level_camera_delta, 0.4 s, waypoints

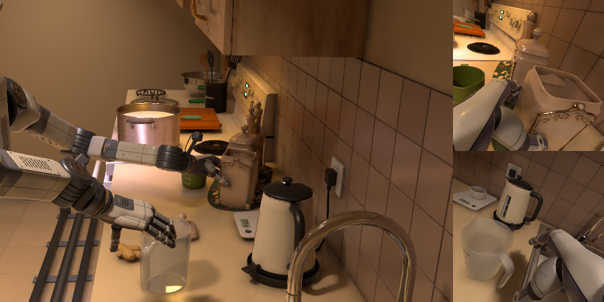R -157 536 1053, 13 94 31, 97 -19 15, 96, tips 15 -12 123, 21 106 124, 4 106 125, -13 107 122, -28 104 102. L 25 616 1672, 81 58 0, -8 10 -99, 88, tips 18 -1 124, 18 -107 122, 5 -101 125, -14 -99 122, -27 -96 106. Base. Camera 704, 1 30 95, 100 -4 0

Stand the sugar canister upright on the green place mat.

R500500500t500500500i500500500r500500500 L494504502498500491485t503459494i500512503m501519499r500505501l500498499 B500500500
